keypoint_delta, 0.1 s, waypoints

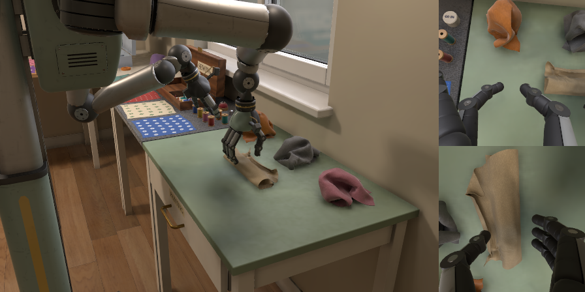R 73 506 1130, 0 100 1, -91 0 -41, 68, tips 0 -45 145, 23 41 147, 0 41 147, -23 41 147. L -24 436 1335, 45 87 20, 41 0 -91, 26, tips 0 23 145, 23 -103 129, 0 -21 147, -23 -102 129. Base. Camera 1327, 0 39 92, 100 1 0

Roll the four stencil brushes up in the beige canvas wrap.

R500500500496499499505499501t500501500i500500499m500499500r500500500 L500500500502500496498500504t500500500i500500500m500500500r500500500 B500500500
